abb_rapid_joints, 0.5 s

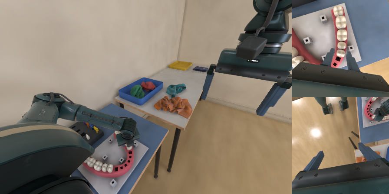R joints 125 11 -94 80 -56 98 -109, 417 6 493, 0 0 -100, 0 100 0, 110. L joints 64 71 -97 122 47 -78 -59, 357 359 103, 17 29 -94, 87 -50 0, 39. Torso joints 436. Base. Camera 103 52 646, 70 49 -52, 58 -82 0
T_ROB_R: MoveAbsJ [125.3,10.7,-94.3,80.1,-56.1,98.2,-109.5], vmax, fine, tool0;
T_ROB_R: g_MoveTo 110.0;
T_ROB_L: MoveAbsJ [64.0,71.5,-97.1,122.2,46.8,-78.1,-58.6], vmax, fine, tool0;
T_ROB_L: g_MoveTo 38.9;
Set_torso [435.6];
Set_base [0.0,0.0,0.0];

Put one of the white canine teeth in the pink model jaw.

T_ROB_L: MoveAbsJ [62.2,88.4,-95.8,121.8,50.0,-69.8,-64.8], vmax, fine, tool0;
Set_base [0.1,-0.1,0.0];
